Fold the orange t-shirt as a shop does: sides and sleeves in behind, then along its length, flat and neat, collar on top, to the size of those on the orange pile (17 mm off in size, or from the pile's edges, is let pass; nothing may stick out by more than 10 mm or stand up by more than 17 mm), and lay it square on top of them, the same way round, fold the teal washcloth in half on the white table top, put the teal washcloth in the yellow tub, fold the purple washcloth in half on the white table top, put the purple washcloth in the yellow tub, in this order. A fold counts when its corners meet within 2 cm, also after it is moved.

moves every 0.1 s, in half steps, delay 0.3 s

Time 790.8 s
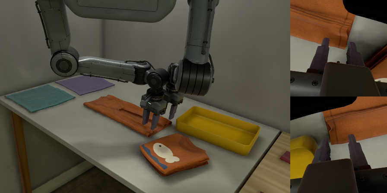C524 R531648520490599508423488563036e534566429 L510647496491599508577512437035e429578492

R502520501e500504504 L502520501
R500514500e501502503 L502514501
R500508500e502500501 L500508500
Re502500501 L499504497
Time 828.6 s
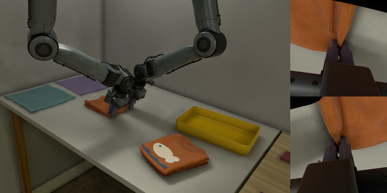C524 R486654558473594522428466560008e560555496 L466654533473594522572535440008e413560480

hold
R502500496 L499500497
R502490496e497484501 L499488497e501484498
R501474498e496468503 L498474499e504466497
R499458502e500458500 L500458500e501458498
R499448502e504456497 L503448499e496458500
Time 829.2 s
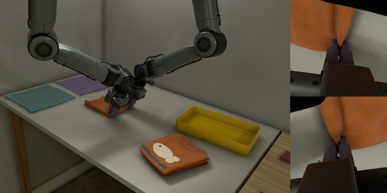C524 R486653558473594522427466560008e560555495 L466654533473594522572535440007e413560479

R500450500e504456497 L500450500e496458500
R500458500e503458499 L500460500e501460498
R501464498e500460500 L500464500e503460499
R500462500e500460500 L500462500e502460501
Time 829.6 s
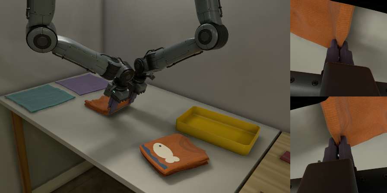C524 R486645558474594521427466560008e560547495 L466645533473594522572534440007e412552479

R500462500e500460500 L500462500e502460501
R500472500e496462503 L500472500e506462501
R500488500e496476503 L500486500e506476501
L500498500
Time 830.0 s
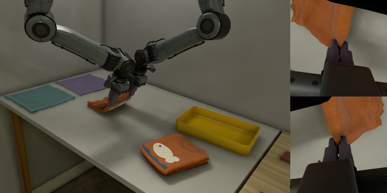C524 R486636558474594521427466560008e560538495 L466636533474594522572534439007e412543479

hold
hold
L500498500
hold
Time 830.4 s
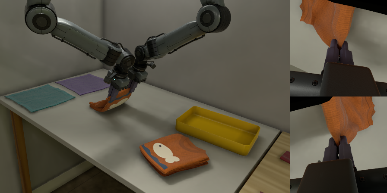C524 R486632558474594521427466560008e559533496 L466633533473594522572534440007e413537479

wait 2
R500498500 L497498501500496500500
R499496502502498501500 L497496501501494498500
R496492503500498500500 L497492501499496497500
R496488503499500497500 L496490503
